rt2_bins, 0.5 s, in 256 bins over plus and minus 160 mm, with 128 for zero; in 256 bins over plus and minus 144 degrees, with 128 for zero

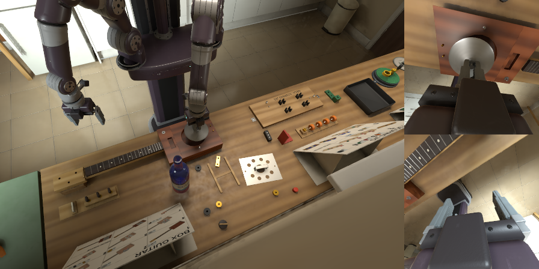R 247 -434 196, 0 -1 -100, -34 -94 0, 94. L 396 -16 120, -1 1 -100, -1 -100 -1, 13. Base. Camera 867 -239 948, -44 24 -86, 40 91 5

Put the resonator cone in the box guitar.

0 128 128 128 128 128 128 0 127 121 115 128 128 128 255 128 128 128
